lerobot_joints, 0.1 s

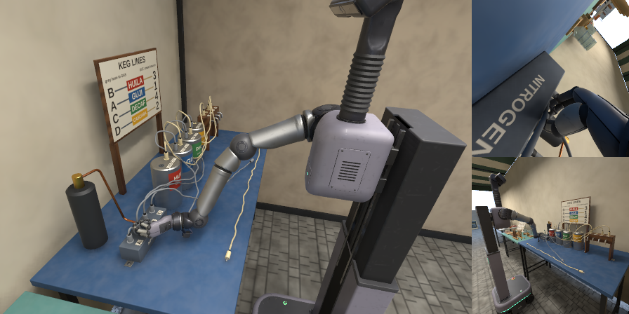R joints 74 -7 25 53 -26 61 -98, 641 61 83, 97 -21 -9, 22 97 10, 8, tips 9 29 104, 19 51 106, 4 48 106, -8 36 47. Torso joints 812. Base. Camera 232 651 726, 13 -87 -48, -98 -18 5
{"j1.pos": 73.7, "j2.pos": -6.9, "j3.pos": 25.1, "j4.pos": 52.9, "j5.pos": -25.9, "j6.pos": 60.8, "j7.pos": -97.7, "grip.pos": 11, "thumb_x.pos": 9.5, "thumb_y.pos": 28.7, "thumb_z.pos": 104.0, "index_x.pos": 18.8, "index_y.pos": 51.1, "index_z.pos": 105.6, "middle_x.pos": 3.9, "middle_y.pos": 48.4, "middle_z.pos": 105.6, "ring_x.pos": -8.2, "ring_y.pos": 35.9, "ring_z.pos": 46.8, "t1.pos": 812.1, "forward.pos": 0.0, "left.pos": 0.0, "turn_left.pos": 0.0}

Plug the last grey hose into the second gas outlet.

{"j1.pos": 78.1, "j2.pos": -7.0, "j3.pos": 24.7, "j4.pos": 58.7, "j5.pos": -22.2, "j6.pos": 58.4, "j7.pos": -103.9, "grip.pos": 0, "thumb_x.pos": 14.8, "thumb_y.pos": 46.8, "thumb_z.pos": 97.5, "index_x.pos": 18.1, "index_y.pos": 40.8, "index_z.pos": 102.2, "middle_x.pos": 4.3, "middle_y.pos": 38.3, "middle_z.pos": 100.7, "ring_x.pos": -8.2, "ring_y.pos": 36.0, "ring_z.pos": 46.8, "t1.pos": 811.6, "forward.pos": 0.1, "left.pos": 0.0, "turn_left.pos": 0.0}
